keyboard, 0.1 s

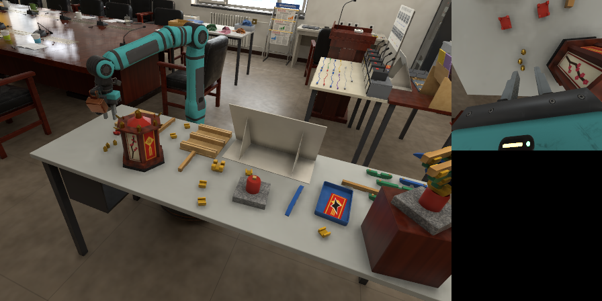R -492 577 1088, 0 100 0, 99 0 -10, 32. Camera 1518, 4 56 83, 100 -7 0

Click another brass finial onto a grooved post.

> a1 f22 w2 q1
